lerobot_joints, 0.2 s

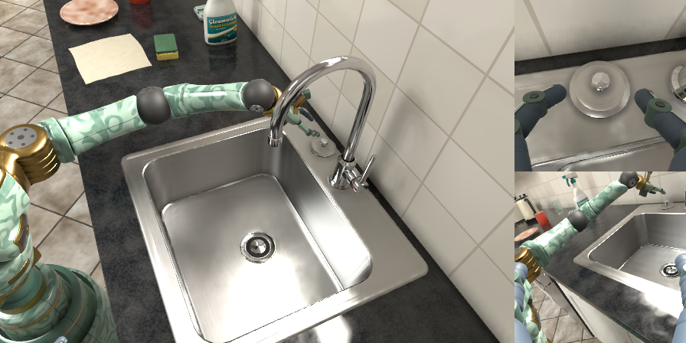R joints 70 38 -4 104 127 -83 85, 364 -125 417, -3 100 -7, 96 1 -28, 83, tips 0 -50 96, 0 49 97. L joints 94 61 -63 59 -128 62 -61, 565 509 252, 67 41 -62, 52 -85 0, 40, tips 0 26 96, 0 -25 97. Torso joints 261. Camera 652 -177 886, -19 61 -77, 94 35 4
{"right_j1.pos": 69.7, "right_j2.pos": 37.7, "right_j3.pos": -4.4, "right_j4.pos": 103.6, "right_j5.pos": 126.7, "right_j6.pos": -82.8, "right_j7.pos": 85.4, "right_grip.pos": 100, "right_thumb_x.pos": 0.0, "right_thumb_y.pos": -49.5, "right_thumb_z.pos": 96.4, "right_index_x.pos": 0.0, "right_index_y.pos": 49.0, "right_index_z.pos": 96.9, "left_j1.pos": 94.3, "left_j2.pos": 60.7, "left_j3.pos": -63.1, "left_j4.pos": 59.0, "left_j5.pos": -128.1, "left_j6.pos": 62.1, "left_j7.pos": -61.3, "left_grip.pos": 48, "left_thumb_x.pos": 0.0, "left_thumb_y.pos": 25.8, "left_thumb_z.pos": 96.4, "left_index_x.pos": 0.0, "left_index_y.pos": -24.9, "left_index_z.pos": 96.8, "t1.pos": 261.0}

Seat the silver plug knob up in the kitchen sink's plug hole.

{"right_j1.pos": 69.7, "right_j2.pos": 37.7, "right_j3.pos": -4.4, "right_j4.pos": 103.6, "right_j5.pos": 126.8, "right_j6.pos": -82.8, "right_j7.pos": 85.4, "right_grip.pos": 100, "right_thumb_x.pos": 0.0, "right_thumb_y.pos": -49.5, "right_thumb_z.pos": 96.5, "right_index_x.pos": 0.0, "right_index_y.pos": 49.0, "right_index_z.pos": 96.9, "left_j1.pos": 93.7, "left_j2.pos": 58.8, "left_j3.pos": -63.4, "left_j4.pos": 55.3, "left_j5.pos": -128.8, "left_j6.pos": 60.2, "left_j7.pos": -61.4, "left_grip.pos": 48, "left_thumb_x.pos": 0.0, "left_thumb_y.pos": 25.9, "left_thumb_z.pos": 96.8, "left_index_x.pos": 0.0, "left_index_y.pos": -25.2, "left_index_z.pos": 96.9, "t1.pos": 261.1}
